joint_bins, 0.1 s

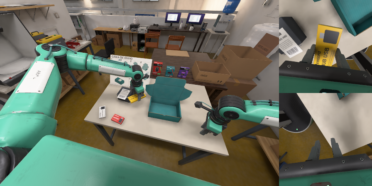R joints 110 61 -124 133 86 -71 0, 409 -267 178, -1 0 -100, 94 -34 -1, 30. L joints 99 34 -113 103 94 -71 21, 569 144 161, -1 0 -100, -72 -70 0, 53. Torso joints 748. Base. Camera 133 19 679, 67 16 -73, 24 -97 0

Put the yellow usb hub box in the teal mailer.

127 128 128 128 127 129 128 69 124 114 130 120 127 129 113 101 130 128 128 128
